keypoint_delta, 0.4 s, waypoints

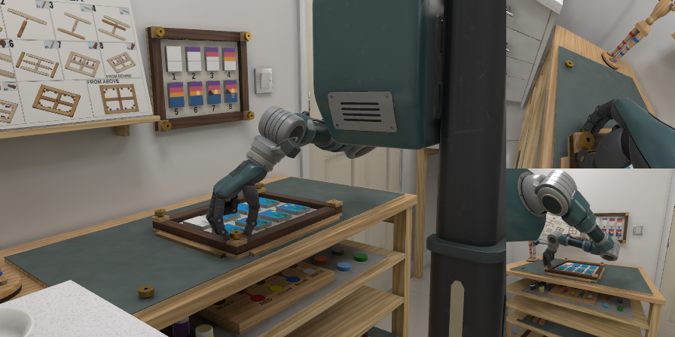R -44 294 876, 0 100 1, -96 0 -26, 29, tips 15 25 124, 23 68 125, 6 68 125, -10 40 66, -21 40 59. Base. Camera 357, -1 19 98, 100 4 0

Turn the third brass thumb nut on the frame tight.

R500500500491500498509500503t500502500i501496500m500493500r500500501l499500500 B500500500
